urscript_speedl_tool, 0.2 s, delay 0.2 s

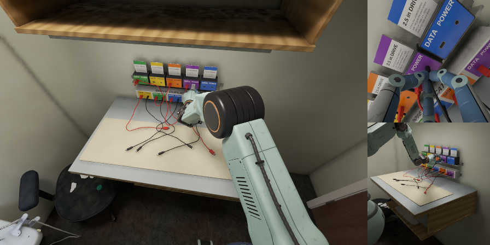R 57 533 695, 17 14 98, -2 99 -14, 1, tips 0 -7 145, 7 5 145, -9 5 145. Base. Head 8 50. Camera 1555, 0 76 65, 100 0 0

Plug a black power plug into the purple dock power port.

speedl(in_tool([0.000, 0.008, -0.027, 0.00, 0.00, 0.00]), a=5)
rq_move(244)
set_thumb([0.000, -0.006, 0.001])
set_index([0.005, 0.003, 0.005])
set_middle([-0.005, 0.000, 0.001])
set_base([0.000, 0.000, 0.00])
set_head([0.00, 0.00])
